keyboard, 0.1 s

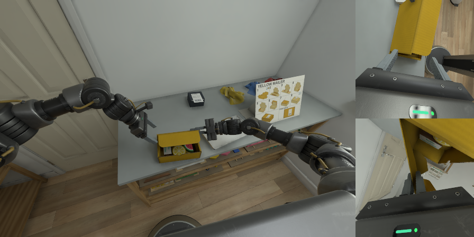R 80 543 425, -96 26 6, 12 64 -76, 8. L -112 479 363, 51 86 8, 16 0 -99, 85. Base. Head -11 46. Camera 1519, 0 72 69, 100 0 0

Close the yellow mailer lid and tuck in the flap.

L> d20 f3 w3
